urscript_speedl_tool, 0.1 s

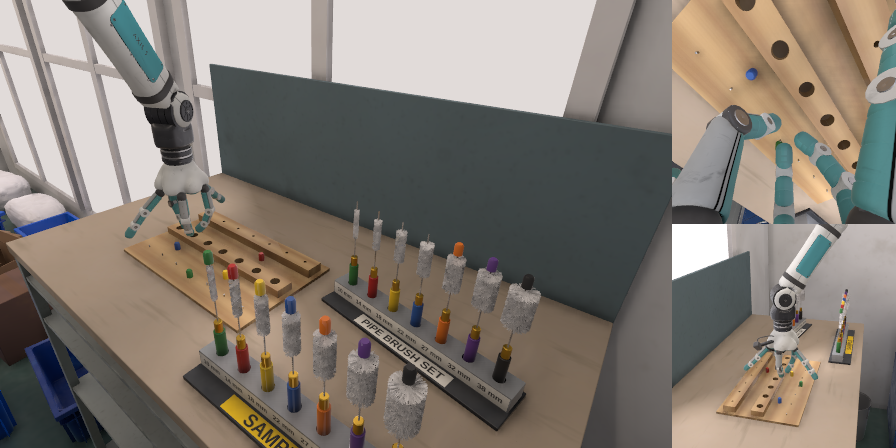R -312 426 773, 1 100 0, 78 -1 -63, 21, tips 0 -18 146, 113 -37 129, 12 15 147, -11 15 147, -113 -37 129. Base. Camera 517, 1 47 88, 100 -2 0

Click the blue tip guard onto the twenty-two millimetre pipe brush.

speedl(in_tool([-0.028, -0.191, 0.091, 0.00, -0.05, -0.09]), a=5)
rq_move(221)
set_thumb([0.000, 0.000, 0.000])
set_index([0.000, 0.000, 0.000])
set_middle([0.000, 0.000, 0.000])
set_ring([0.000, 0.000, 0.000])
set_little([0.000, 0.000, 0.000])
set_base([0.000, 0.000, 0.00])
